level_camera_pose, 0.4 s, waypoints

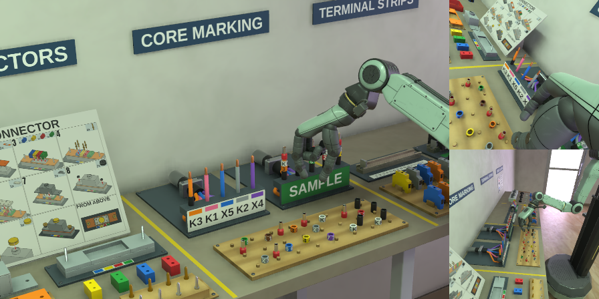R 181 674 1546, -7 99 -12, -91 -1 41, 12, tips 19 34 149, 20 78 150, 8 52 89, -13 48 79. Base. Camera 804, -1 37 93, 100 3 0
R545668637493599488409499541012t500500500i500500500m500500500r500500500 B500500500

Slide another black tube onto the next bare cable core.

R571684636494599487408500539012
